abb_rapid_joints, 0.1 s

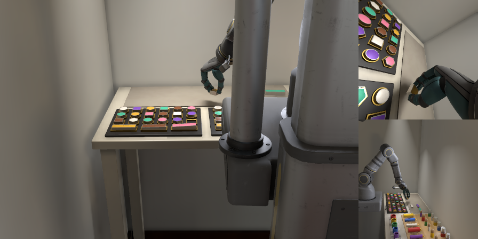R joints 10 29 38 133 26 -17 -65, 409 202 55, 19 -14 -97, 61 79 0, 19, tips 12 23 104, 17 53 106, 4 54 105. Torso joints 502. Base. Camera -618 224 430, 91 7 -42, 7 -100 -2
MoveAbsJ [9.6,29.2,38.3,132.6,25.8,-16.7,-65.5], vmax, fine, tool0;
g_MoveTo 18.6;
Set_thumb [12.2,22.5,104.2];
Set_index [17.4,53.3,105.6];
Set_middle [3.8,54.2,105.5];
Set_torso [501.5];
Set_base [0.0,0.0,0.0];

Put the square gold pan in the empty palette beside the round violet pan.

MoveAbsJ [-4.4,25.3,35.1,136.7,48.9,-27.1,-65.3], vmax, fine, tool0;
g_MoveTo 3.9;
Set_thumb [13.2,33.5,101.5];
Set_index [17.1,45.9,103.5];
Set_middle [4.0,50.6,104.3];
Set_base [-0.1,0.1,0.0];
